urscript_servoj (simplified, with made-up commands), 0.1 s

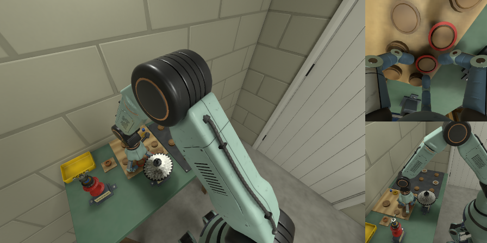R joints -17 28 108 -5 36 -158, 437 136 10, 0 0 -100, -100 3 0, 47, tips 0 -32 133, 28 16 133, -27 16 133. Torso joints 262. Base. Camera 40 163 645, 57 -40 -71, -58 -82 0
servoj([-0.2913, 0.4864, 1.8843, -0.0817, 0.6265, -2.7597])
rq_move(170)
set_thumb([0.000, -0.032, 0.133])
set_index([0.028, 0.016, 0.133])
set_middle([-0.027, 0.016, 0.133])
set_torso([0.262])
set_base([0.000, 0.000, 0.0000])

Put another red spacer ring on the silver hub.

rq_move(173)
set_thumb([0.000, -0.030, 0.132])
set_index([0.026, 0.015, 0.133])
set_middle([-0.025, 0.015, 0.133])
